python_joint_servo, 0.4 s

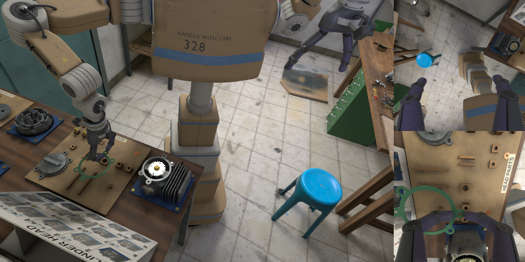R joints 97 55 -119 112 -67 -5 -9, 332 -367 97, 1 0 -100, -89 45 -1, 18, tips 0 -18 130, 0 16 131. L joints 164 10 -140 92 -65 70 -117, 345 220 485, 0 0 -100, 0 -100 0, 126, tips 0 75 146, 0 -74 147. Torso joints 631. Base. Camera 841 -165 790, -66 14 -74, 9 99 10
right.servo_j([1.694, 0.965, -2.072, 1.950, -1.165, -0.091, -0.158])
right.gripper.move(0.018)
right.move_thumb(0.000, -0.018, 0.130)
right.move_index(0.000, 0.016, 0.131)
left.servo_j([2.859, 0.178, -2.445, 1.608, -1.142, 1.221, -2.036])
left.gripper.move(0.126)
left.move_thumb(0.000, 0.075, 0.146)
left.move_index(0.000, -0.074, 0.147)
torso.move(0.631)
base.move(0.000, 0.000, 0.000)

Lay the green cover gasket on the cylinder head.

right.servo_j([1.660, 0.680, -1.968, 2.012, -1.228, -0.087, 0.196])
right.gripper.move(0.003)
right.move_thumb(0.000, -0.016, 0.129)
right.move_index(0.000, 0.013, 0.129)
left.servo_j([2.861, 0.176, -2.443, 1.608, -1.143, 1.223, -2.035])
